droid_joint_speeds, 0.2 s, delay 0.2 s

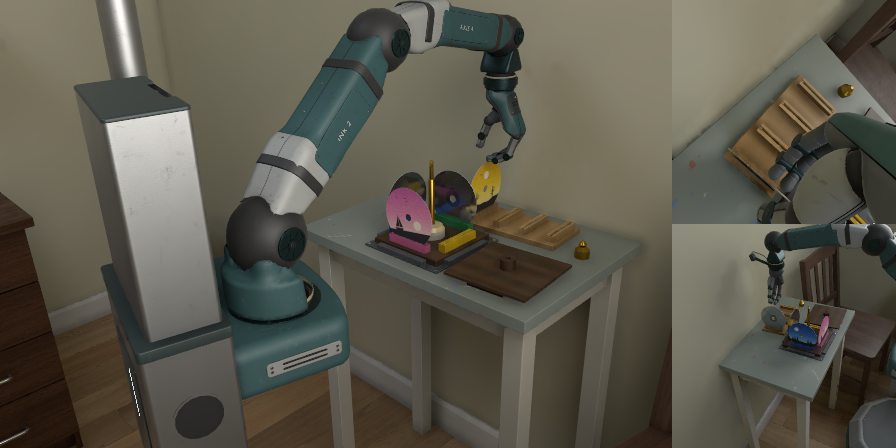R joints -18 41 61 78 91, 640 225 160, -17 58 -80, 24 -76 -60, 21, tips 15 29 125, 24 65 125, 6 65 126. Torso joints 475. Base. Camera -214 -798 565, 40 83 -39, 89 -46 -6

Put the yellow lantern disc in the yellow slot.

[0.00, 0.03, 0.14, -0.17, 0.00, 0.88, -0.001, 0.030, 0.000, 0.000, -0.018, 0.000, 0.000, -0.025, 0.000, 0.000, 0.000, 0.000, 0.00]
